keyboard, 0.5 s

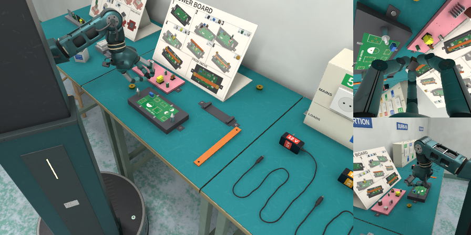R -125 652 876, 55 81 22, 51 -53 68, 19, tips 0 -13 151, 17 10 152, -19 11 152. Base. Camera 754, -1 71 71, 100 2 0

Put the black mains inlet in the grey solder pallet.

> a9 f2 s36 k25 q36 j6 x15 thumb 0 -1 1
